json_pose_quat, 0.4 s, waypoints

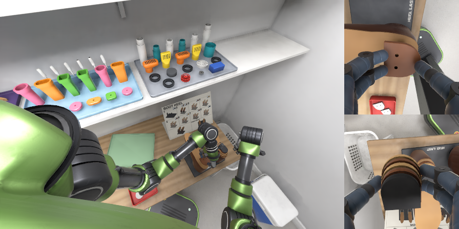R 510 -242 1101, 0 0 -100, -74 68 0, 46, tips 0 -32 145, 12 31 146, -12 32 146. L 387 -72 1058, 0 0 -100, -67 -75 0, 35, tips 0 26 146, 12 -26 147, -12 -26 147. Base. Head 22 54. Camera 102 26 1828, 54 22 -81, 37 -93 0
{"right": {"position": [0.510, -0.242, 1.101], "rotation": [0.001, 0.402, -0.915, 0.000], "gripper": 0.046, "thumb": [0.000, -0.032, 0.145], "index": [0.012, 0.031, 0.146], "middle": [-0.012, 0.032, 0.146]}, "left": {"position": [0.387, -0.072, 1.058], "rotation": [0.000, -0.934, 0.357, 0.002], "gripper": 0.035, "thumb": [0.000, 0.026, 0.146], "index": [0.012, -0.026, 0.147], "middle": [-0.012, -0.026, 0.147]}, "base": [0.000, 0.000, 0.000], "head": [0.380, 0.948]}

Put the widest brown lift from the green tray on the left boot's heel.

{"right": {"gripper": 0.031, "thumb": [0.000, -0.017, 0.142], "index": [0.012, 0.018, 0.143], "middle": [-0.012, 0.018, 0.143]}, "left": {"position": [0.385, -0.072, 1.048], "gripper": 0.020, "thumb": [0.000, 0.007, 0.139], "index": [0.012, -0.011, 0.143], "middle": [-0.012, -0.011, 0.143]}, "head": [0.377, 0.948]}
